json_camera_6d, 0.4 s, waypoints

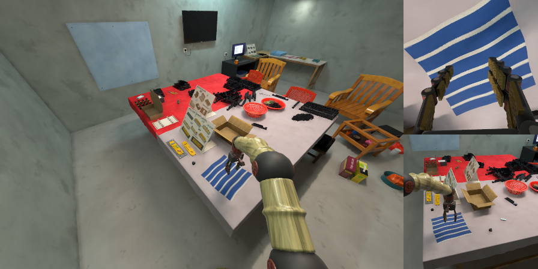R 228 258 996, 0 76 65, -94 22 -26, 68. Base. Camera 974, 0 -75 -66
{"arm": {"position": [0.228, 0.258, 0.996], "rotation": [0.339, 0.613, -0.714, -0.941, 0.222, -0.256], "gripper": 0.068}, "base": [0.000, 0.000, 0.000]}

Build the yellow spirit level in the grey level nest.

{"arm": {"position": [0.227, 0.258, 0.997], "rotation": [0.339, 0.612, -0.715, -0.941, 0.223, -0.255], "gripper": 0.068}, "base": [0.011, -0.005, 0.000]}
